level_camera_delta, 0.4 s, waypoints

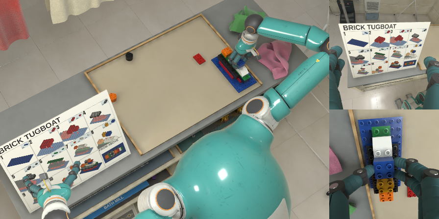R 387 1619 1121, -3 100 -2, -84 -4 -54, 29, tips 0 -24 145, 12 23 147, -12 23 147. L -254 1341 518, -22 58 78, 93 -11 35, 126, tips 0 75 145, 12 -74 147, -12 -74 147. Base. Camera 1720, 4 87 48, 100 -5 0

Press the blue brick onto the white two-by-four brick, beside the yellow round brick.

R499493501500500500510t500494500i500507500m500506500 L500500499 B500500500
